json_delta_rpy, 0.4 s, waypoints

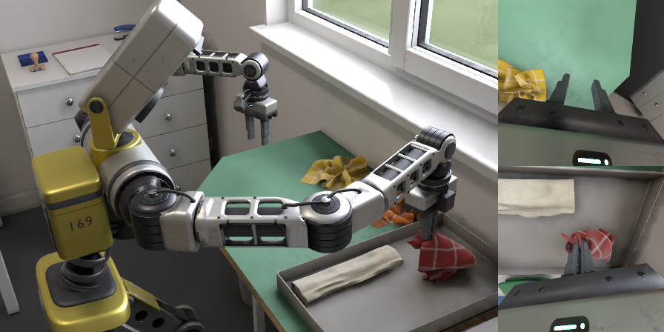R 583 -334 119, 4 -1 -100, 97 25 3, 4. L 469 228 122, 0 0 -100, -34 94 0, 42. Base. Camera -151 -1078 875, 35 79 -50, 90 -44 -5

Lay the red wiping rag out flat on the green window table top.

{"right": {"position": {"x": -59.4, "y": -10.6, "z": 146.0}, "rotation": {"roll": 0.2, "pitch": -2.1, "yaw": 0.0}, "grip": 0.05}, "left": {"position": {"x": 0.0, "y": 0.0, "z": -0.2}}}
